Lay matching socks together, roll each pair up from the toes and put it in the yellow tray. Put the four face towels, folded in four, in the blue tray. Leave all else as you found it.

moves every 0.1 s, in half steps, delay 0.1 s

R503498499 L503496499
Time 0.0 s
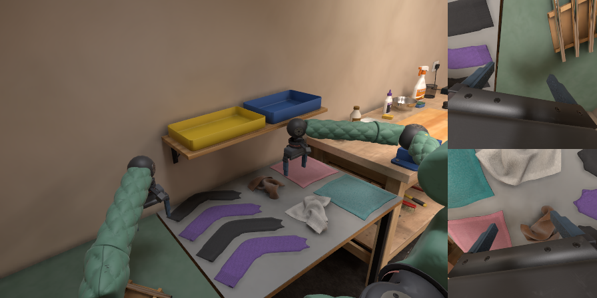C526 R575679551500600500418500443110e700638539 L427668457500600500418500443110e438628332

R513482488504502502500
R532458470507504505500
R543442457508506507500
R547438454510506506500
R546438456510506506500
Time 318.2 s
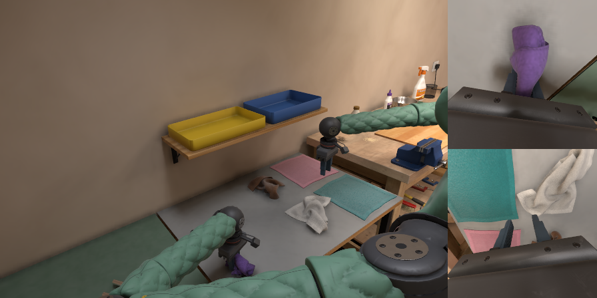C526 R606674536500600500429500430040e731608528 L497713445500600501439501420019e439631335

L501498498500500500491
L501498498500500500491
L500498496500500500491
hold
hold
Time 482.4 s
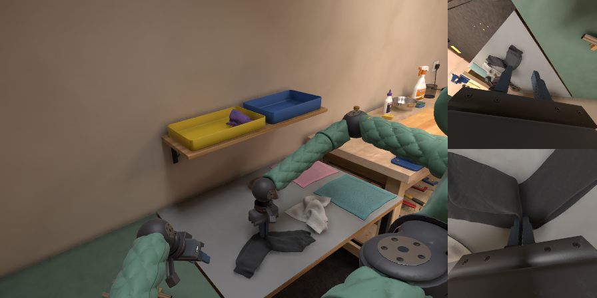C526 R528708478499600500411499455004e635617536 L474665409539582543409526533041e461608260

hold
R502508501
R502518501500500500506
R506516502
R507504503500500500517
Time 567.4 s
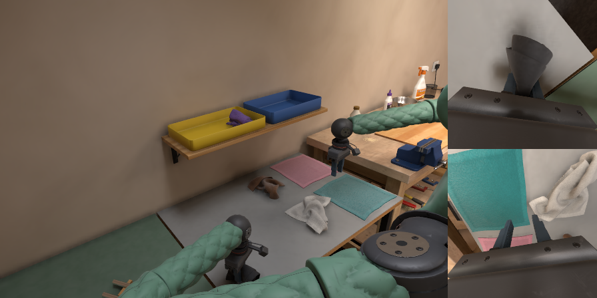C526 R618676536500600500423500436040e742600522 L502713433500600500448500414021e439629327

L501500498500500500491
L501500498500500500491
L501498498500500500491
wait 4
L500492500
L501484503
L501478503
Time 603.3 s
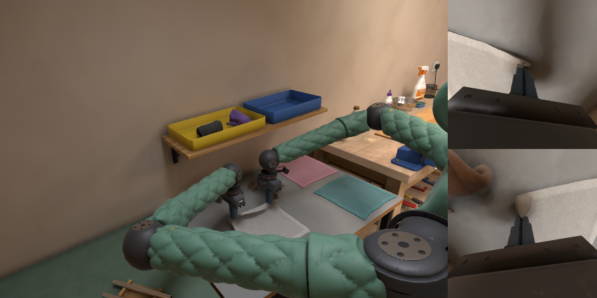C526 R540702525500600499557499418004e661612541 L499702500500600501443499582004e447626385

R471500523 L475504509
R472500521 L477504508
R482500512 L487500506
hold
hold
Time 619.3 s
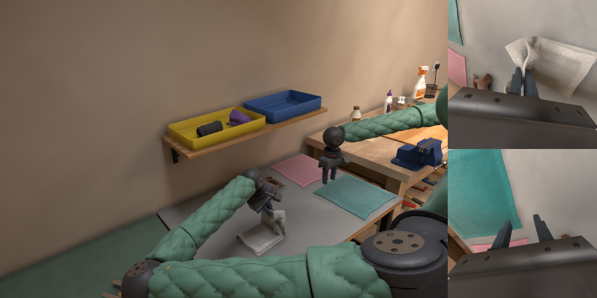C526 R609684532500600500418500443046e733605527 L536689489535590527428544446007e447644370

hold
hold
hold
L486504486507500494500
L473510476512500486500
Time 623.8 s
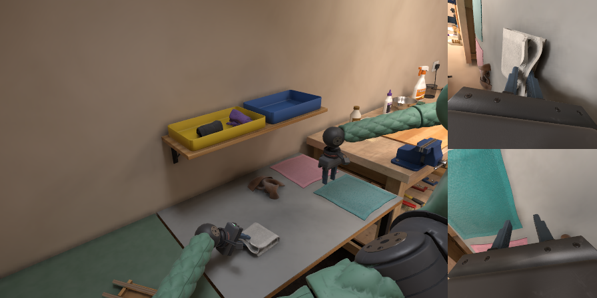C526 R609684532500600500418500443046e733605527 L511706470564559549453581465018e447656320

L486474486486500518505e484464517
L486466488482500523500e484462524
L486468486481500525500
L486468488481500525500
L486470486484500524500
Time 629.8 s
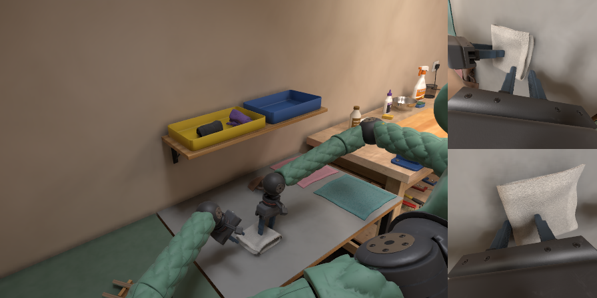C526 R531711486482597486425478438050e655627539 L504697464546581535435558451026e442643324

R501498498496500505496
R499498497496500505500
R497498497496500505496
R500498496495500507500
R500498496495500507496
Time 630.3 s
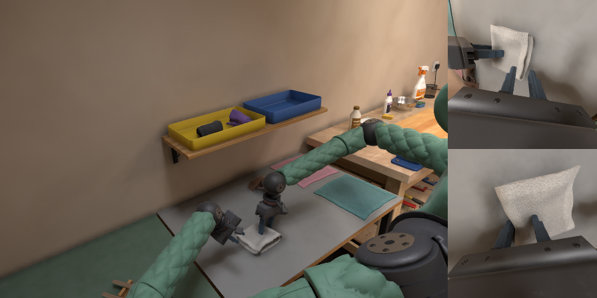C526 R530711486479596483426473439039e657629539 L504697464546581535435558451026e442643324

R499498497496500505500
R497498497496500505496
R498498495
R500498496498500504496
R498496495
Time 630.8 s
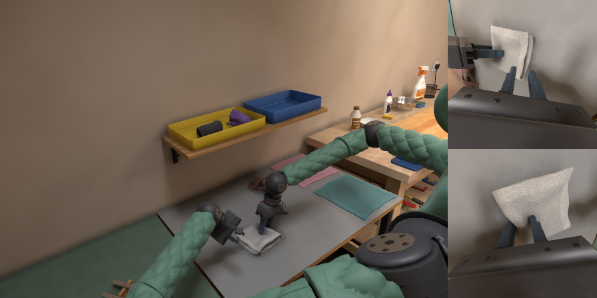C526 R529711485475595479427468440032e659631539 L504697464546581535435558451026e442643324

R500498496499500502496
R500498496
R499498497500500500496
R497496497
R498496495499500502496
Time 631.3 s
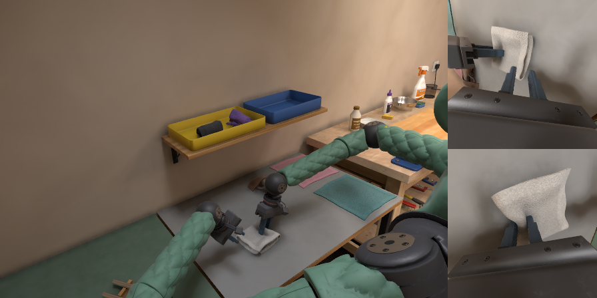C526 R528711484474594479427466440021e659632539 L504697464546581535435558451026e442643324

R496496494
R494494493500500500496
R496494494500500500500
R500496496500500500496
hold
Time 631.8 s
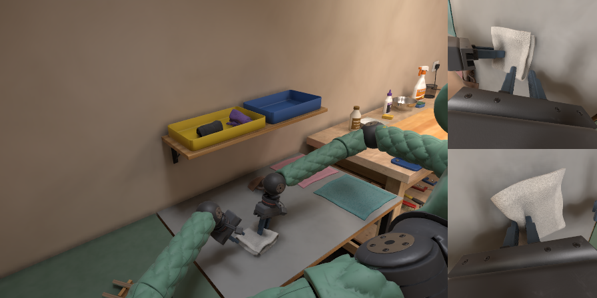C526 R527710483473594478427466440016e657632539 L504697464546581535435558451026e442643324

hold
hold
R501484498503500499496
R499468497504500495500e474474500
R499460497506500491506e470468501
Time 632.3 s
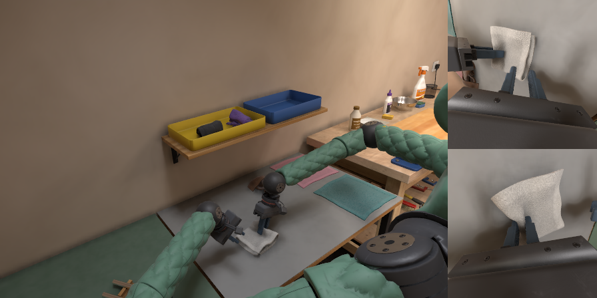C526 R526708482474594479427467440014e656631539 L504697464546581535435558451026e442643324

R499458497507500492500e472474499
R500460496507500492500e470474499
R499458497507500492500
R501454498508500490500
R503448499508500490500
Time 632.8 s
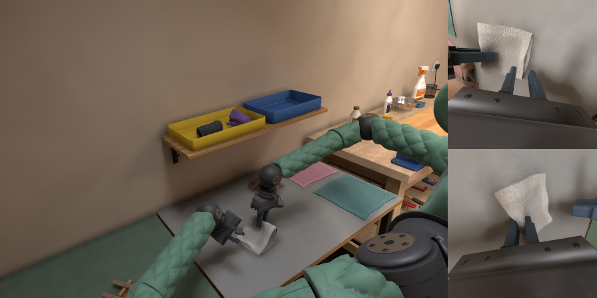C526 R526698482481597485425476438014e651622539 L504697464546581535435558451026e442643324

R504446500509500489500
R504444500509500489500
R504446500509500489500e469456496
R506444502509500489500 Le500502511
R511440511509500489500
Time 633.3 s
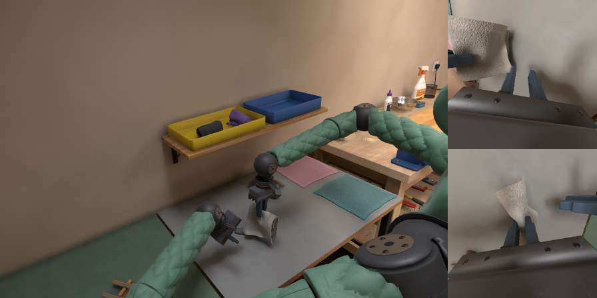C526 R526685482491599493423489437013e645611539 L504697464546581535435558451026e442644324

R515432521508502490500
R520436525506504490500
R518436525506504490500
R511460515
R505482504
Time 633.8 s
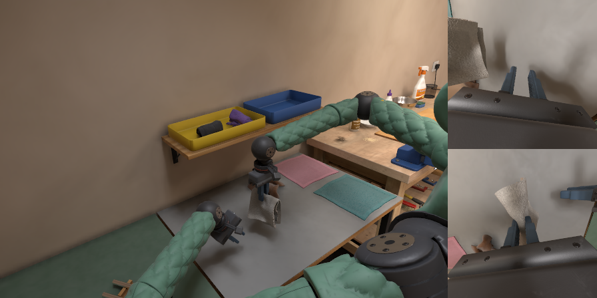C526 R529669488500600499421499439013e644598538 L504697464546581535435558451026e442643325

hold
R503498499502500501500
hold
hold
hold
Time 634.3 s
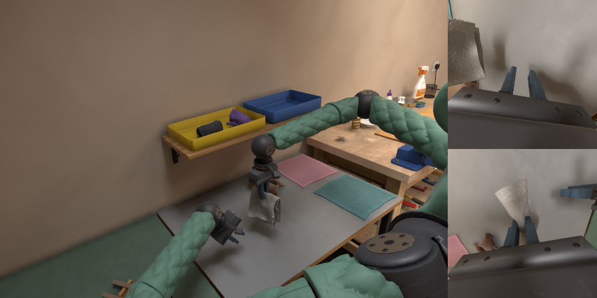C526 R529668488500600500421500439013e645597538 L504697464546581535435558451026e442643325

hold
hold
hold
hold
hold
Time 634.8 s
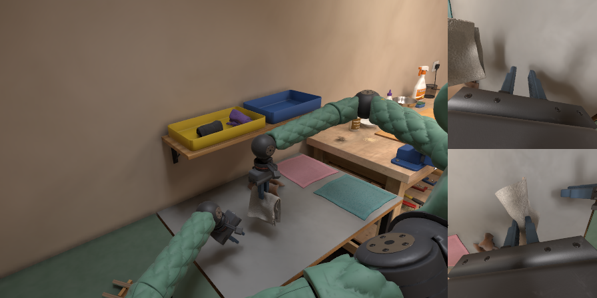C526 R530668488500600500421500439013e645597538 L504697464546581535435558451026e442643325

hold
hold
hold
hold
hold
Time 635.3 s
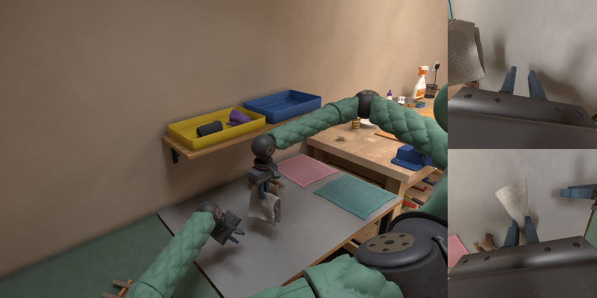C526 R530668488500600500421500439013e645597538 L504697464546581535435558451026e442643325

hold
hold
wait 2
R520468515
R537438530502502501500
R545424538
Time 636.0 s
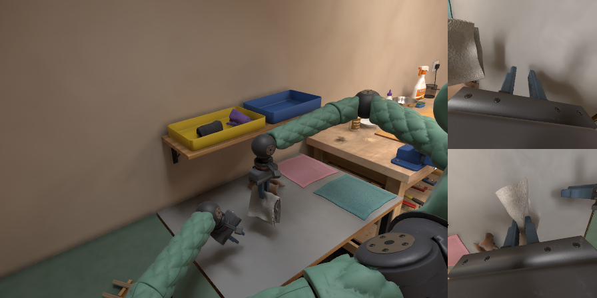C526 R531666489500600500421500439013e646596538 L504697464546581535435558451026e442643325

R546426536
R544428535e549466502
R543426537502500501500
R543426537
R545426538502502501500
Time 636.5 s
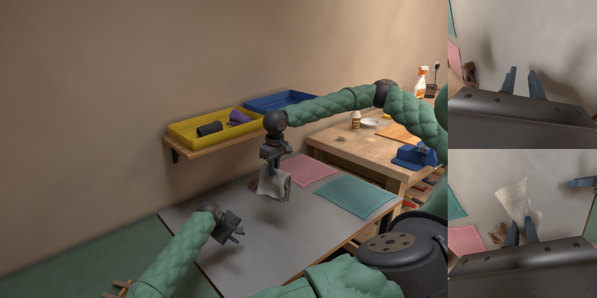C526 R542647498498600501421499439013e662586539 L504697464546581535435558451026e442643324

R545426538
R544428535
R544428535503502499500e541474495
R543426537e543472494
R545428542502502501500e543480494
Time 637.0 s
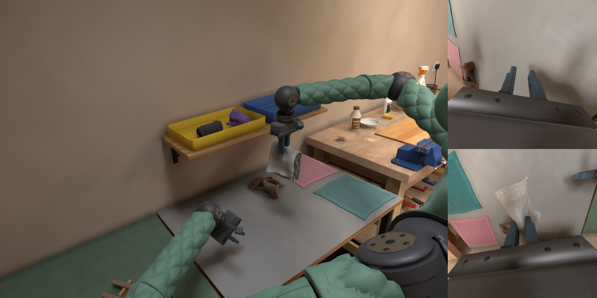C526 R553629508498600502420499440013e677579538 L504697464546581535435558451026e442643324

R548430547502502501500e548484494
R549434550
R548434552504502502500
R550432553
R549434550
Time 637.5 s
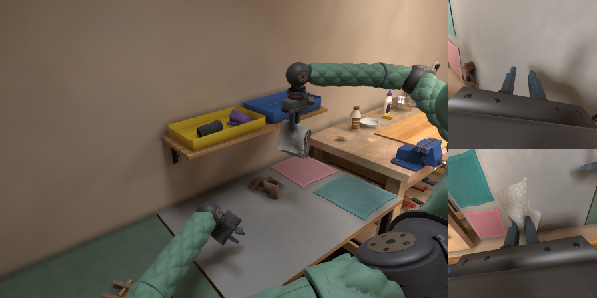C526 R565611521497600504419500441013e691574536 L504697464546581535435558451026e442643324

R549434550502502501500
R547434549504502502500e530486491
R547434549e528484490
R547432549503502499500e521486491
R547434549502502501500e518490492
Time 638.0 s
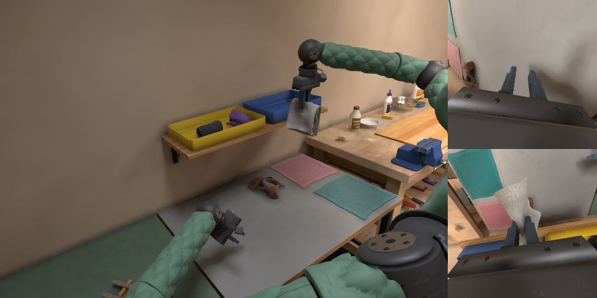C526 R577594535495600506419499442013e702570533 L504697464546581535435558451026e442642324

R545436553504502500500e516490493
R538444567506502496500e502488496
R528458580507502492500e488472493
R522464589508500490500e483456489
R521462591509500489500e481442484
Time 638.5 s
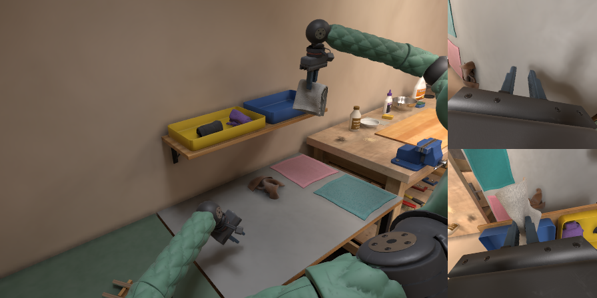C526 R587579552498600509418503443013e707565530 L504697464546582535435558451026e442643324

R523460587509500489500e473446487
R521462586509500489500e465446486
R509472594510502487500e447456493
R492484598510500485500e425474504
R483492601510500485500e412486510
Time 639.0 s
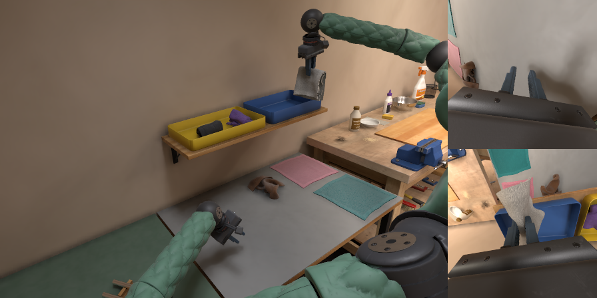C526 R592570576508599515419515444013e702551526 L504697464546582535435558451026e442643324

R483496595510500487500e412490510
R491494559508500490500
R499494519
hold
hold
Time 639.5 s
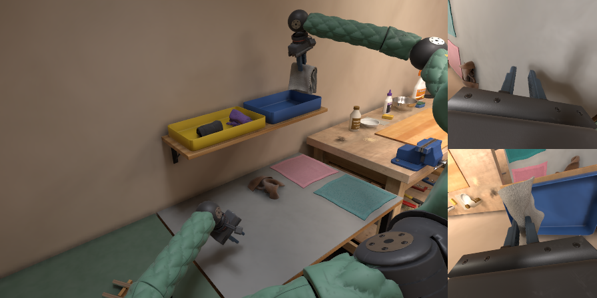C526 R589570595517596520421526445013e690548526 L504697465546581535435558451026e442643324

hold
hold
R497502501
hold
R501498498
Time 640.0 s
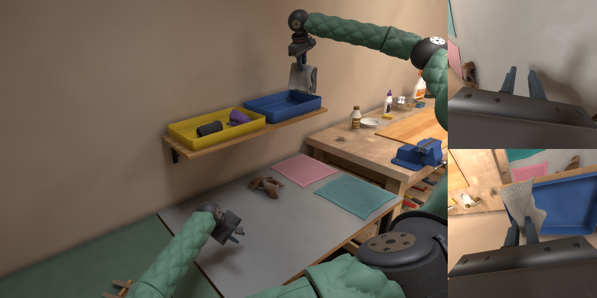C526 R589570595517596521421526445013e689548527 L504697465546581535435558451026e442643324

hold
hold
R503498499
hold
hold
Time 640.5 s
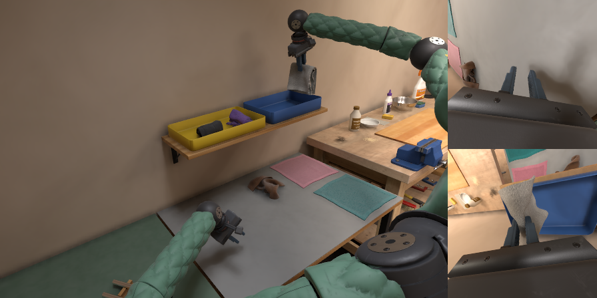C526 R588570595517596521421526445013e689548527 L504697464546581535435558451026e442643324

hold
hold
hold
hold
hold
